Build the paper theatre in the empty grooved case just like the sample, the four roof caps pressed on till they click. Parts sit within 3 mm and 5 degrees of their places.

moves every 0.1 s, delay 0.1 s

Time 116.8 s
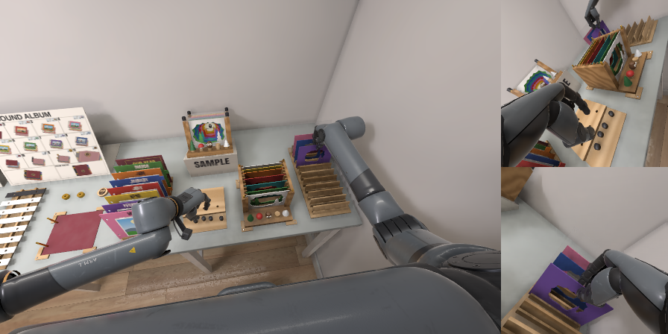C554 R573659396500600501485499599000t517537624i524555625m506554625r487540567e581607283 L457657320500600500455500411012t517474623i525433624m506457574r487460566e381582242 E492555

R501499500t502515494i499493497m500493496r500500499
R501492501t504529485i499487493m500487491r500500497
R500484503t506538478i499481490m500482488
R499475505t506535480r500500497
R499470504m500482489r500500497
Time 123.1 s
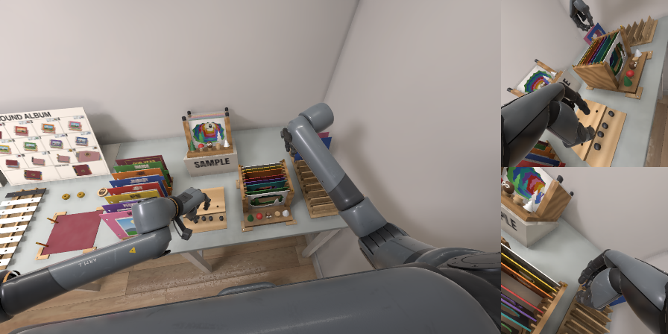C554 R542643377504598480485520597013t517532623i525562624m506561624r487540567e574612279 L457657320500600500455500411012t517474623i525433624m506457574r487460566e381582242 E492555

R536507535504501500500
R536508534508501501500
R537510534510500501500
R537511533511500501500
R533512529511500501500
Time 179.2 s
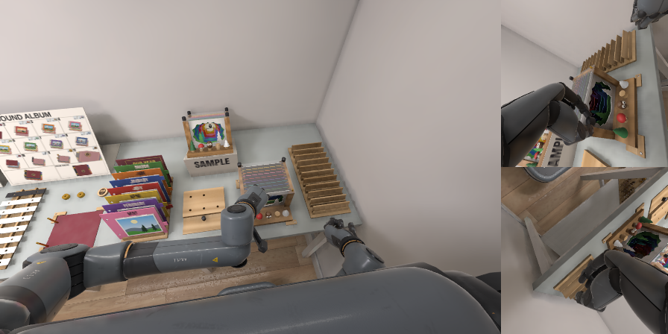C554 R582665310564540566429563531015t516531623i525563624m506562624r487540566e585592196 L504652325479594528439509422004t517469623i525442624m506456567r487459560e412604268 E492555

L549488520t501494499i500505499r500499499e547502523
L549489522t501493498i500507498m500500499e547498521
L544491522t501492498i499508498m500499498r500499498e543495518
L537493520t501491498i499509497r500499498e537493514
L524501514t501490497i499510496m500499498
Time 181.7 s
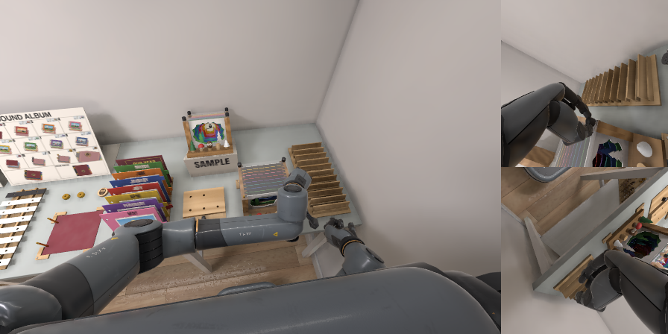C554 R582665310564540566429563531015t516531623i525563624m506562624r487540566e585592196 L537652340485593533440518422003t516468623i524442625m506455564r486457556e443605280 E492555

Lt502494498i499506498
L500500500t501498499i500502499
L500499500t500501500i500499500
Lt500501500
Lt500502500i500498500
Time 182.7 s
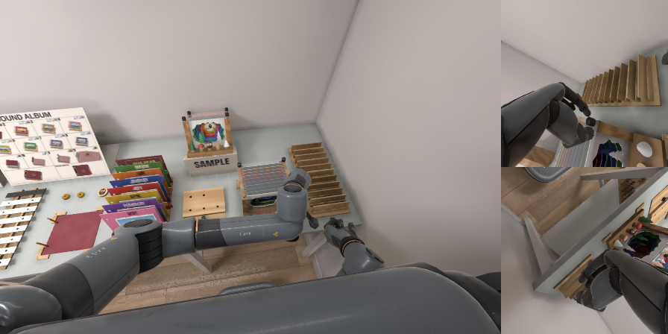C554 R582665310564540566429563531015t516531623i525563624m506562624r487540566e585592196 L537652340485593533440518422011t515474623i525436625m506455565r487458557e443605280 E492555

L500487500499500500500i500499500m500500506r500501505
L498489499496500498500m500500506r500501505
L496494498492501496500t501500501r500501505
L494497498489501495500m500500503
L493499497487500494500e489499502
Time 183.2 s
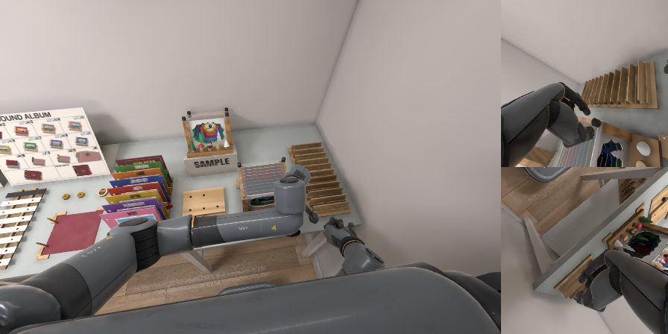C554 R582665310564540566429563531015t516531623i525563624m506562624r487540566e585592196 L536647340489596525440514421012t517473623i525435625m506456574r487460566e441605280 E492555

L493499497487500493500
L493499498488501494500
L495501498489501495500
L496502498492500496500
L498505499495500498500
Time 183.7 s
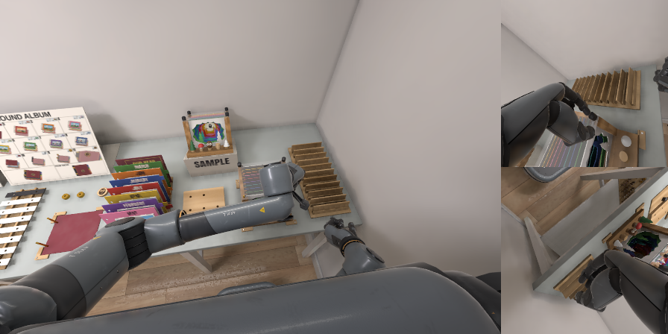C554 R582665310564540566429563531015t516531623i525563624m506562624r487540566e585592196 L533647337500600504440503420011t517473624i525435625m506456575r487460567e436604280 E492555

L499509500
L500510500
L499513499
L499512499i500497501
hold
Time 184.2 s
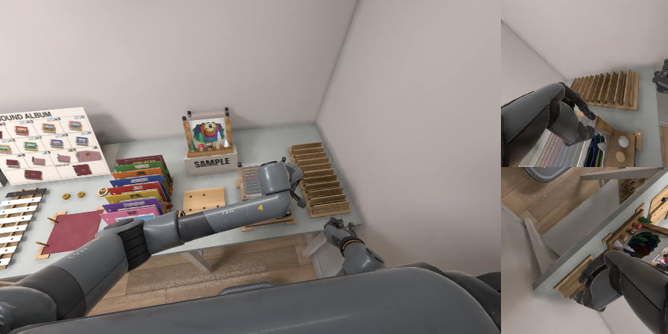C554 R582665310564540566429563531015t516531623i525563624m506562624r487540566e585592197 L533649338502600502440503420010t517473624i525437624m506456575r487460567e436605280 E492555

hold
L498503498i501495502
L495496497499501502500
L483495491504504503500
L468498485509506504500i500499500
L457504480511508505500i500502500
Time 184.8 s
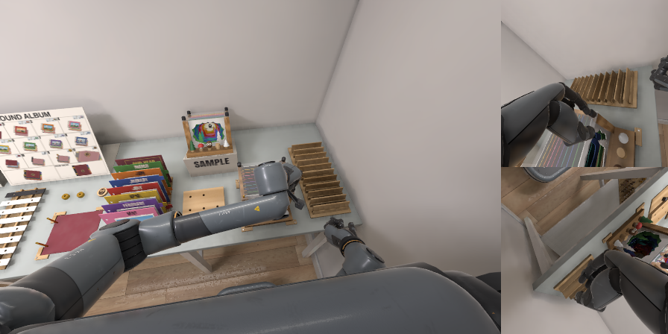C554 R582665310564540565429563531015t516531623i525563624m506562624r487540566e584592196 L529647336500600504438503422013t517473624i525432626m506456575r487460567e431605278 E492555

L452507479512510506500e451493479
L450511481512510506500e450489476
L450513484512510506500e452488472
L451516486512509506500i500500499e456487469
L451518488512509505500
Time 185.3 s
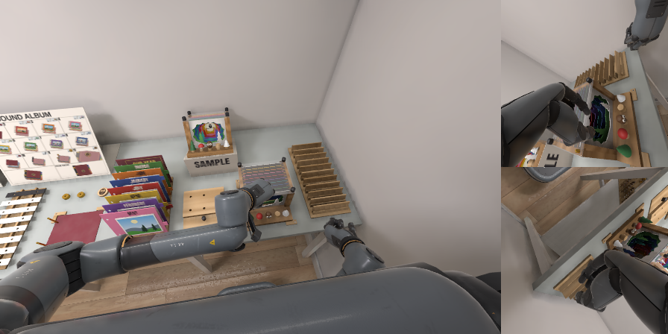C554 R582665310564540566429563531015t516531623i525563624m506562624r487540566e585592196 L505651327493596527425512435012t517473624i525434626m506456575r487460567e406602266 E492555

L451521491511509505500
L451523493511509505500
L452524497511508505500
L453527499510508505500
L455528501510508504500
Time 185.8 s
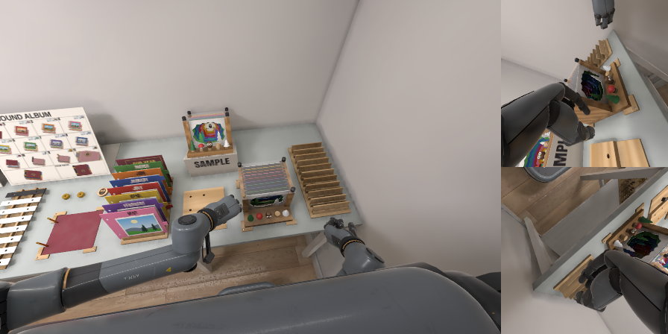C554 R582665310564540566429563531015t516531623i525563624m506562624r487540566e585592197 L479662323490587548414517452012t517473624i525434625m506456575r487460567e390595247 E492555

L457528503510507504500
L461528504509506504500
L465527504507505504500
L475524501504503503500
L487518501502501501500
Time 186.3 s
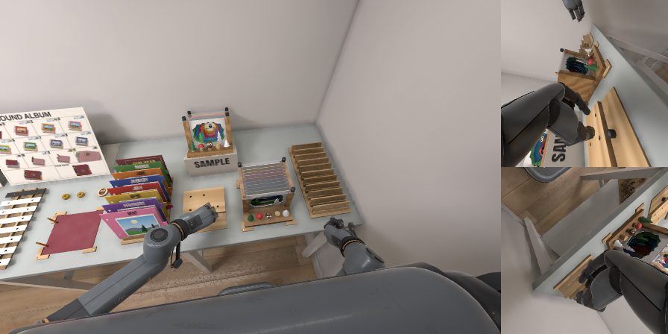C554 R582665310564540566429563531015t516531623i525563624m506562624r487540566e585592197 L457676325491578562407516466012t517473624i525434625m506456575r487460567e399603221 E492555

L496510502
hold
L500500501
hold
hold
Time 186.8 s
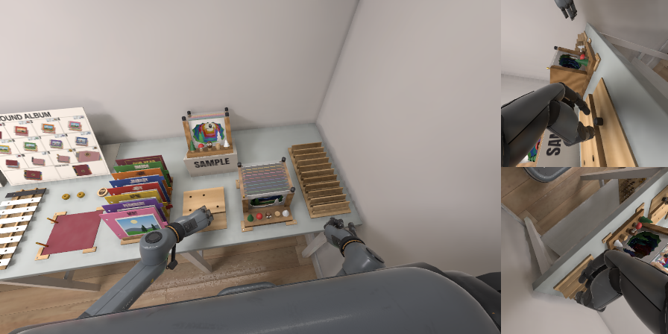C554 R582665310564540566429563531015t516531623i525563624m506562624r487540566e585592196 L453682325491577564407516468012t517473624i525434625m506456575r487460567e406608216 E492555

hold
hold
hold
L500504500
L500509500
L500510500
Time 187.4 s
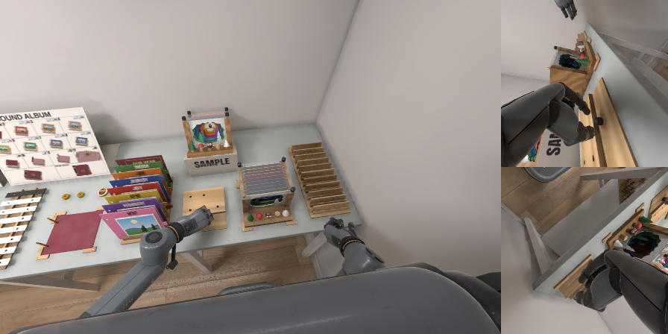C554 R582665310564540566429563531015t516531623i525563624m506562624r487540566e585592196 L453682325491577564407516468012t517473624i525434625m506456575r487460567e406608216 E492555

L500509500
hold
hold
L500500500
hold
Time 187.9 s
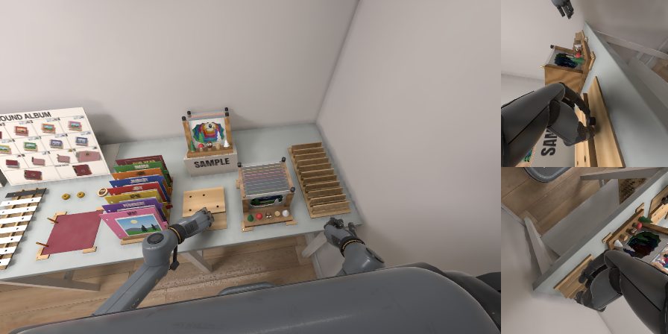C554 R582665310564540566429563531015t516531623i525563624m506562624r487540566e585592196 L453686325491577564407516467012t517473624i525434625m506456575r487460567e410610216 E492555

Lt500496499i500502500
L500501500t500494499i500504500
Lt500495500
Lt500497500i500504500
Lt500497500i500504500
Lt500496500i500504500
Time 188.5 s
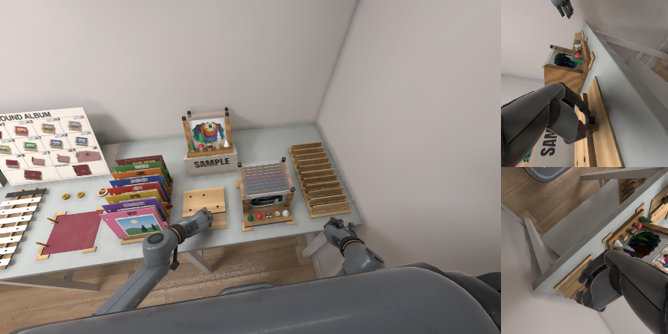C554 R582665310564540566429563531015t516531623i525563624m506562624r487540566e585592196 L453686325491577564407516467005t517468624i525438625m506456575r487460567e410610216 E492555

L500499500t500498499i500502499
L500492500t501494498i500505498m500500498r500500498
L502483500500499500500t501490496i499510496m500500497r500500497
L509476501500494500500t501489497
L517471503501488500500i499510496m500500497r500500497
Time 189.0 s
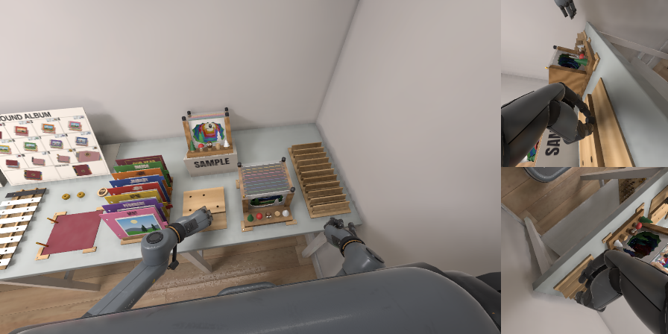C554 R582665310564540566429563531015t516531623i525563624m506562624r487540566e585592196 L454681325490577563407516466002t516466623i525440624m506456572r487460564e407608216 E492555

L524468504501484499500m500500497r500500497e467480533
L526467504500483499500t503491498m500500497e477486537
L527468504499482500500m500500497r500500497
L530469504499482501500
L532469505500483501500t503490497i499509497m500500497r500500497
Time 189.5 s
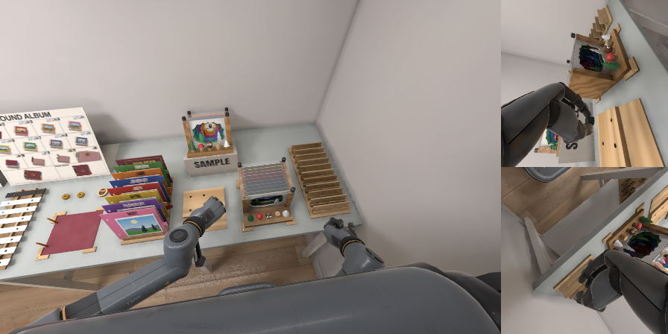C554 R582665310564540565429563531015t516531623i525563624m506562624r487540566e585592196 L467664327472577558422517440002t516466623i525440624m506456568r487460560e396602229 E492555

L532470506500482501500
L531472508500482500500m500500497r500499498
L530476508500482500500
L528479507500482500500
L526482507500482501500t503490497m500499499r500499499e550516516
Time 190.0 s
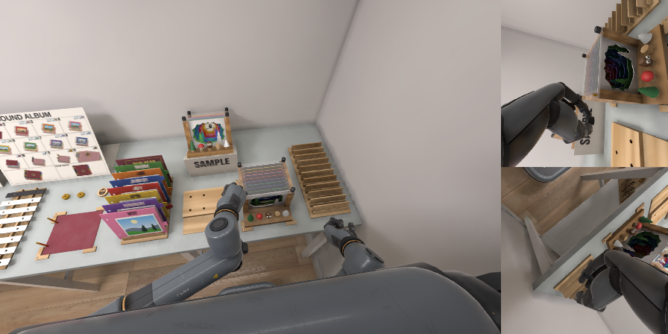C554 R582665310564540565429563531015t516531623i525563624m506562624r487540566e585592196 L482650330455577545446517418002t516466623i525440624m506456564r487459557e416615235 E492555

L523486506500482501500e548510517
L521489506500482500500
L516494505500484500500
L511500504500486500500
L506507502500490500500
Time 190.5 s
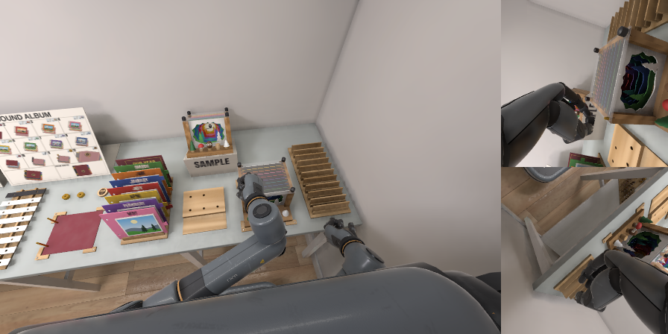C554 R582665310564540566429563531015t516531623i525563624m506562624r487540566e584592196 L492644332442576529475517405002t516466623i525440624m506455564r487458557e440620243 E492555

L503511501500495500500
L501508500
hold
L500501500
Lt504490497r500499500
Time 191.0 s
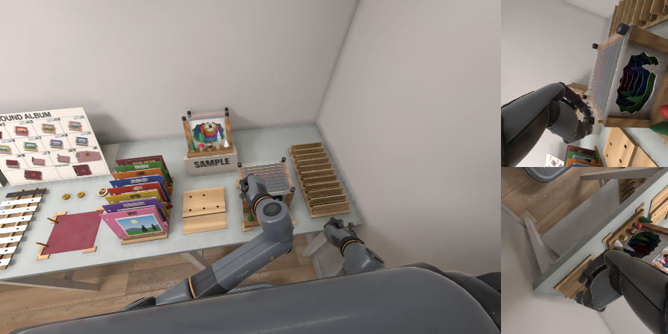C554 R582665310564540566429563531015t516531623i525563624m506562624r487540566e585592196 L494647333440576525481517403002t516466623i525440624m506455564r487458557e447620244 E492555

hold
hold
L500502498502500500500
L500504497505500500500
L500505497505500500500
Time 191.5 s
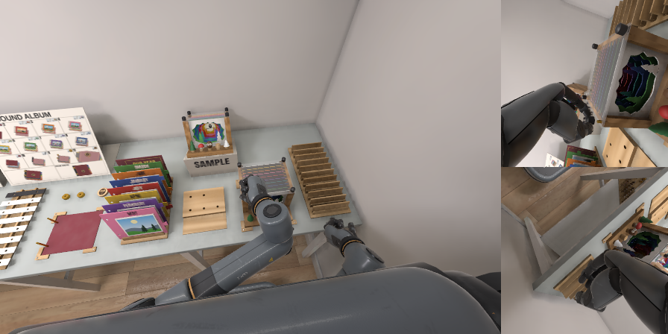C554 R582665310564540566429563531015t516531623i525563624m506562624r487540566e585592196 L494648332441576526481519404002t517466623i525440624m506455564r486457557e446620244 E492555

L500505498504500500500
L500505499503500500500
L500505500
L500505500
L500504500
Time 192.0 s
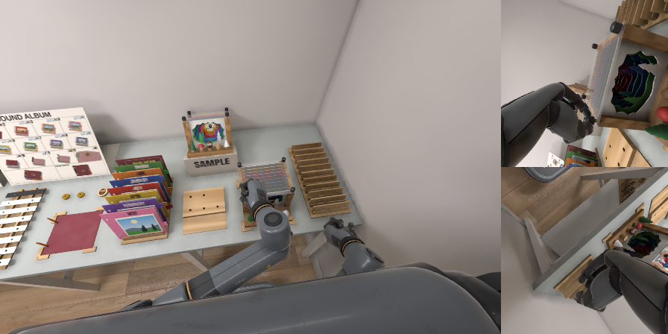C554 R582665310564540566429563531015t516531623i525563624m506562624r487540566e585592196 L494651332440574531481524405002t517466623i525440624m506455564r486457557e444620243 E492555

L500503500
hold
hold
L500500500t502493498i499508498
L500499500t501498499i500503499
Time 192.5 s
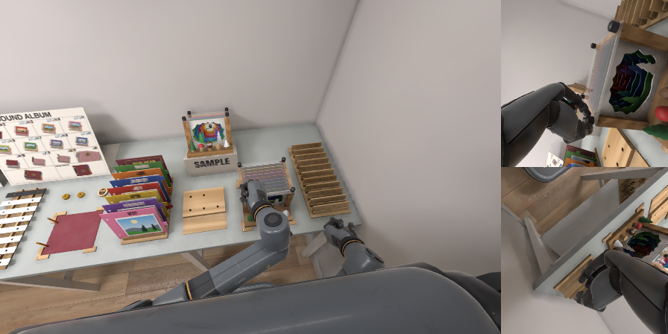C554 R582665310564540566429563531015t516531623i525563624m506562624r487540566e585592197 L494652332440574531481524405002t517466623i525440624m506455564r486457557e444620243 E492555

Lt500501500i500499500
Lt500501500
Lt500502500i500498500
Lt500502500i500498500
L500500500t500503500i500497500
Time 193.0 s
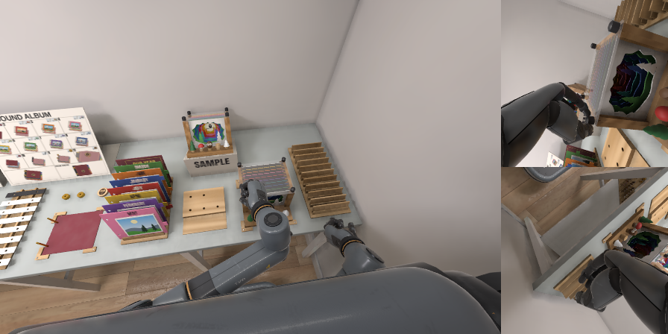C554 R582665310564540566429563531015t516531623i525563624m506562624r487540566e585592196 L494652332440574531481524405006t516468623i525437625m506455564r486457557e444620243 E492555

L500499500t500504500i500498500m500501502r500501502
L500492500m500501506r500502506
L499486500499500499500m500502507r500503507
L498489499497500495500m500501507r500502506
L497495498495500490500i500499500m500500505r500501504
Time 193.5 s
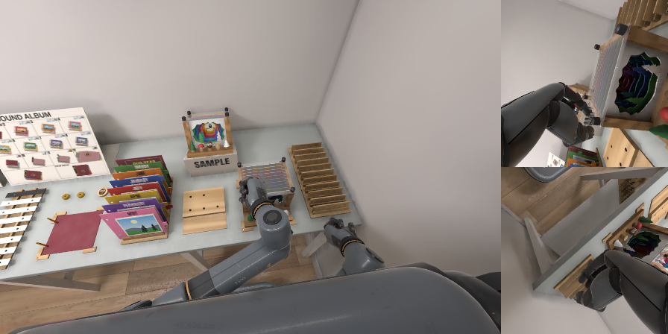C554 R582665310564540566429563531015t516531623i525563624m506562624r487540566e585592196 L494648332442576530482523405010t516472623i525435625m506457570r487460563e444620243 E492555

L496497498494500487500m500499504r500500503
L496498498493500485500e493501492
L495499498492500484500t501501500e488500497
L496499498492501484500m500500501e484499500
L495499499492501484500e481498502
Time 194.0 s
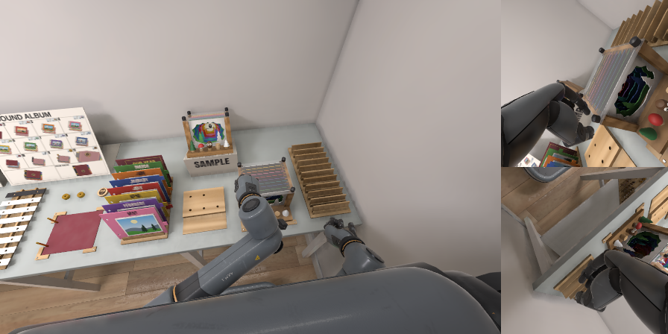C554 R582665310564540566429563531015t516531623i525563624m506562624r487540566e585592197 L492647330464591519486515402011t517473623i525434625m506456574r487460566e441621239 E492555

L495499498492501484500e481498503
L495498498492501484500e486499498
L496498498492500485500e492499493
L497499498493500487500e496499492
L497501499495500490500
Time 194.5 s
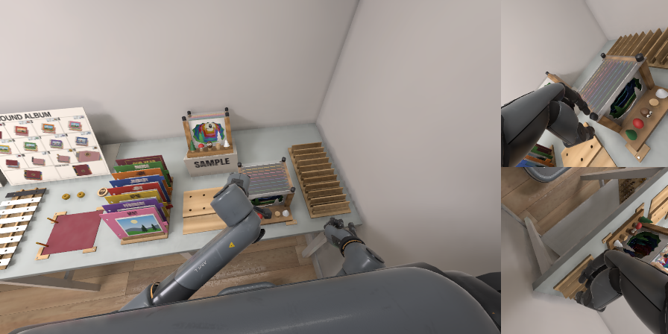C554 R582665310564540566429563531015t516531623i525563624m506562624r487540566e585592196 L491647329492600505488504401012t517473623i525434625m506456575r487460566e433620238 E492555

L498505500497500494500
L499509500
L499511500500500499500
L499512499
L499512498i500499501
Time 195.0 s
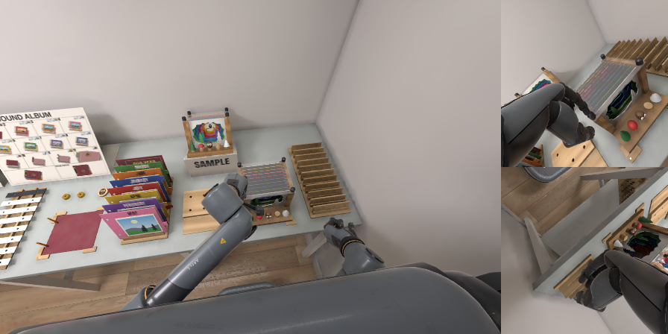C554 R582665310564540566429563531015t516531623i525563624m506562624r487540566e585592197 L491649329501600503488503401011t517473623i525435624m506456575r487460566e432620236 E492555

hold
Li500498502
hold
L499510498t500504501i501493502
L499503498t499509500i501486501
L497494497497501502500t500508500i502485501
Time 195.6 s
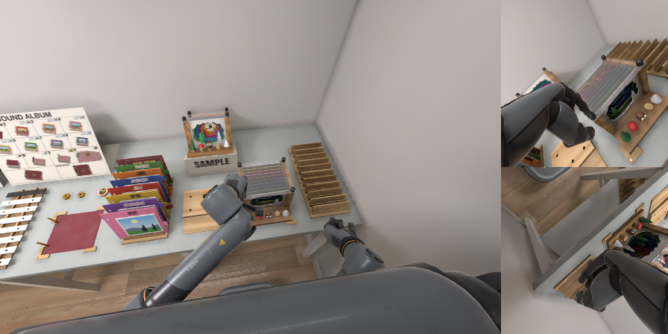C554 R582665310564540566429563531015t516531623i525563624m506562624r487540566e585592197 L491649329502600504488504401013t517475624i525435625m506456575r487460566e431620235 E492555

L484487494498506502500i501485501
L469484488499511501500t500502500i500496500
L457491480499513500500i500503499
L452497477499513500500i500506499
L455500478500513501500
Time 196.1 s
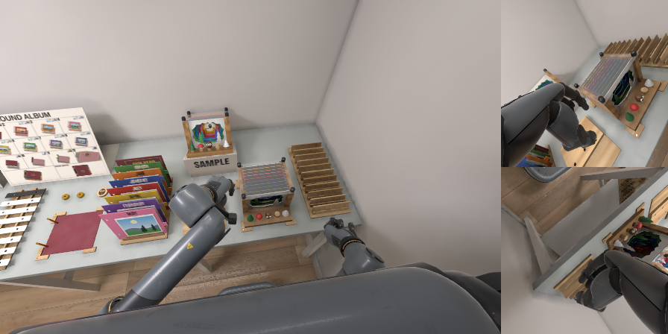C554 R582665310564540566429563531015t516531623i525563624m506562624r487540566e585592196 L477644322500600501472501404026t517482623i526423625m506456575r487460566e420617229 E492555

L462501481500512501500
L472500486499510500500
L482499491499507500500
L491499496500504500500
hold
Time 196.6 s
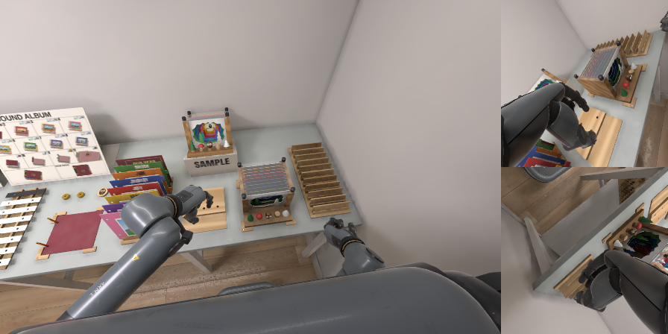C554 R582665310564540566429563531015t516531623i525563624m506562624r487540566e585592196 L461644314500600501455500410025t517482623i526426625m506456575r487460566e402606218 E492555

hold
hold
hold
hold
hold
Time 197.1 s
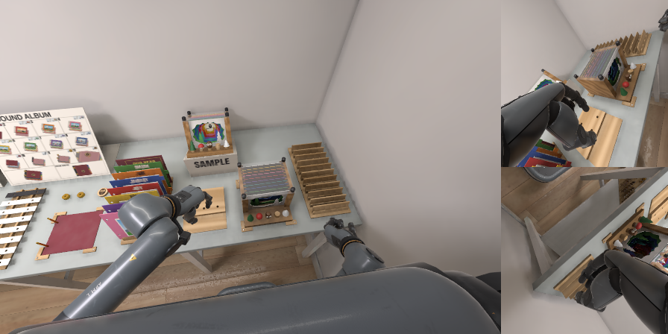C554 R582665310564540566429563531015t516531623i525563624m506562624r487540566e585592196 L460644314500600501455500411025t517482623i526426625m506456575r487460566e401605217 E492555

hold
hold
hold
hold
hold
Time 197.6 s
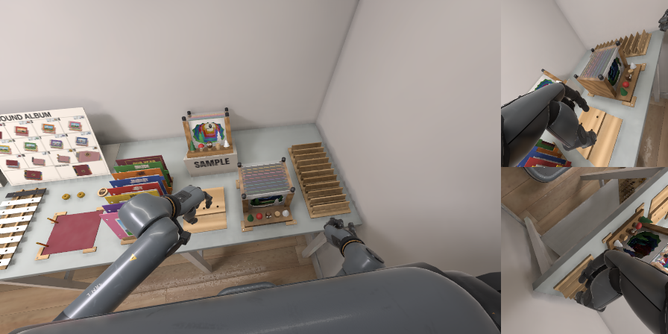C554 R582665310564540566429563531015t516531623i525563624m506562624r487540566e585592196 L460644314500600501455500411025t517482623i526426625m506456575r487460566e402605217 E492555

done
